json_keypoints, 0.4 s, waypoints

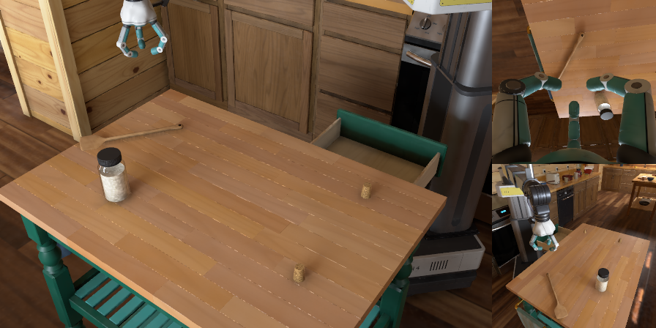R 894 210 1158, 0 0 -100, -15 99 0, 41, tips 0 -29 133, 25 14 133, -25 14 133. Camera 799 1568 1791, -10 -79 -60, -99 14 -2
{"arm": {"points": [894.2, 210.2, 1277.6, 898.1, 179.7, 1157.6, 889.1, 240.2, 1157.6], "thumb": [0.0, -28.7, 132.5], "index": [24.6, 14.5, 132.7], "middle": [-24.7, 14.4, 132.7]}}

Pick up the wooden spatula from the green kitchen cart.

{"arm": {"points": [894.6, 210.5, 1179.2, 898.3, 179.8, 1059.2, 889.4, 240.8, 1059.2], "thumb": [0.0, -28.9, 132.4], "index": [24.9, 14.8, 132.7], "middle": [-24.9, 14.8, 132.7]}}
